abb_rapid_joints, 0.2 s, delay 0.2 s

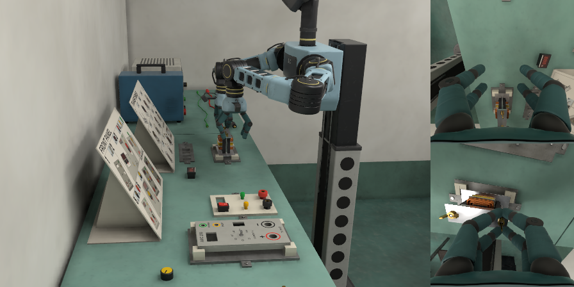R joints 70 27 -76 116 76 -102 166, 369 -42 115, 1 -1 -100, 16 -99 1, 0, tips 19 -5 130, 19 6 131, -19 6 131, -19 -8 130. L joints 78 70 -74 132 -90 96 60, 364 236 161, 0 0 -100, 100 -1 0, 55, tips 19 36 131, 19 -35 131, -19 -35 131, -19 36 131. Torso joints 725. Base. Camera 581 1778 635, -9 -95 -31, -100 10 1
T_ROB_R: MoveAbsJ [70.4,27.3,-76.5,116.3,75.6,-101.6,166.1], vmax, fine, tool0;
T_ROB_R: g_MoveTo 0.0;
T_ROB_R: Set_thumb [18.8,-5.2,130.5];
T_ROB_R: Set_index [18.6,5.6,131.1];
T_ROB_R: Set_middle [-18.6,6.3,130.8];
T_ROB_R: Set_ring [-18.6,-7.7,130.2];
T_ROB_L: MoveAbsJ [78.5,70.2,-73.8,131.7,-89.7,96.4,60.5], vmax, fine, tool0;
T_ROB_L: g_MoveTo 55.3;
T_ROB_L: Set_thumb [18.6,36.0,130.5];
T_ROB_L: Set_index [18.6,-35.4,130.9];
T_ROB_L: Set_middle [-18.6,-35.3,130.7];
T_ROB_L: Set_ring [-18.6,35.8,131.0];
Set_torso [725.3];
Set_base [0.0,0.0,0.0];

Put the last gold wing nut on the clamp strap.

T_ROB_R: MoveAbsJ [70.4,27.2,-76.5,116.3,75.7,-101.7,166.1], vmax, fine, tool0;
T_ROB_R: g_MoveTo 19.7;
T_ROB_R: Set_thumb [18.8,-20.3,131.3];
T_ROB_R: Set_index [18.6,19.6,131.2];
T_ROB_R: Set_middle [-18.6,19.7,131.2];
T_ROB_R: Set_ring [-18.6,-19.9,131.2];
T_ROB_L: g_MoveTo 56.0;
T_ROB_L: Set_thumb [18.6,36.2,130.5];
T_ROB_L: Set_index [18.6,-35.8,131.0];
T_ROB_L: Set_middle [-18.6,-35.6,130.7];
T_ROB_L: Set_ring [-18.6,36.4,131.0];
Set_base [0.0,-0.1,0.0];
